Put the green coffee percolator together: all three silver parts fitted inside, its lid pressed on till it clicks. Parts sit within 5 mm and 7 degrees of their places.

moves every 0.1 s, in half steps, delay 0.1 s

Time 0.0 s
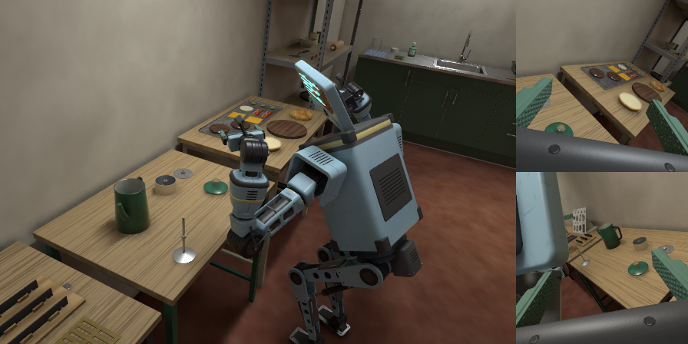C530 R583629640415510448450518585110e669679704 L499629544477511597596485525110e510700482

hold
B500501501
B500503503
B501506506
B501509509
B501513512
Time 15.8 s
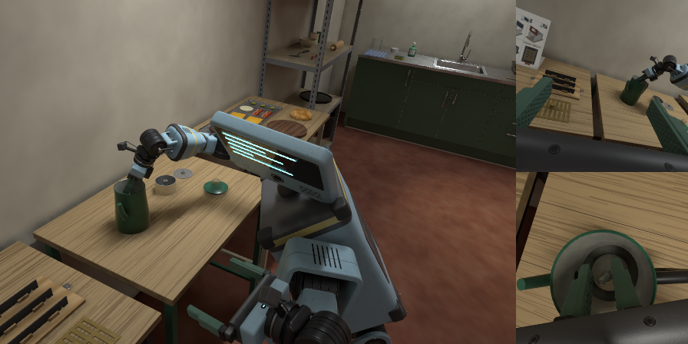C530 R403682523453588497494500600022e485658573 L492629368418511556555485582110e542700330

R526440564500516500520
R536478587500518500500
R541508602500520500500
R542524605501520498500
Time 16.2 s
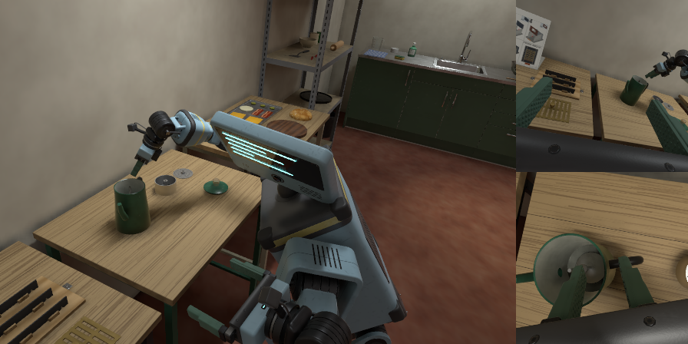C530 R409675538453588502505500600042e489655580 L492629368418511556555485582110e542700330

R542534600501520498500
R541540598500518500500
R541546598500518500500e563518557
R542550596500520500500
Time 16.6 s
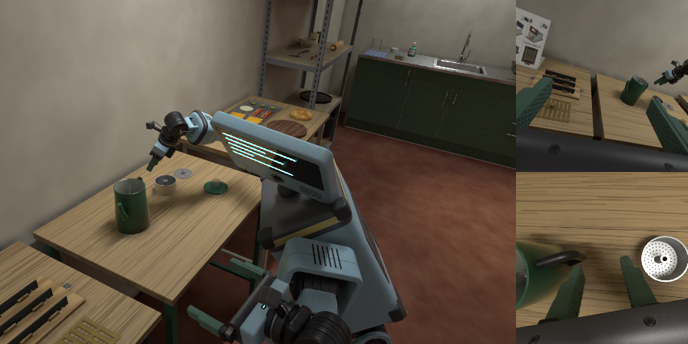C530 R418682559454588509519500598042e501660594 L492629368418511556555485582110e542700330

R541554593500520500500
R538560590501520498500
R533558580501518498500
R528556565500514500500
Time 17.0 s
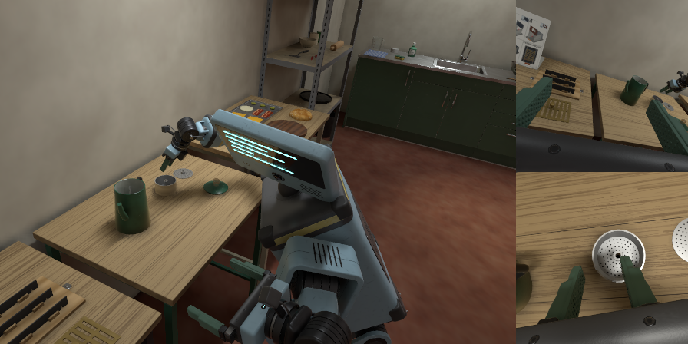C530 R426694579456588516534500594042e516665605 L492629368418511556555485582110e542700330

R520540542500510500500
R508518518
R501502503
hold
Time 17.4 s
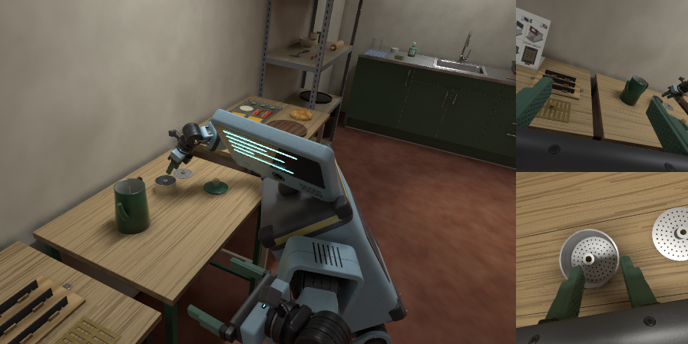C530 R429701587457588518539500592042e523668608 L492629368418511556555485582110e542700330

hold
R482522491
R466546482
R463560485
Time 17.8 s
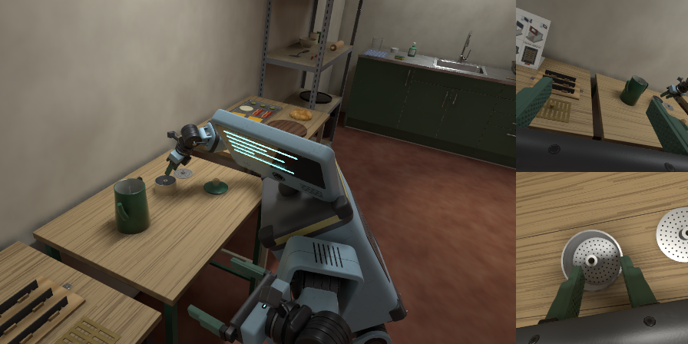C530 R427704586457588518539500592042e521668608 L492629368418511556555485582110e542700330

R470556495
R482544502
R490528503
R496512500
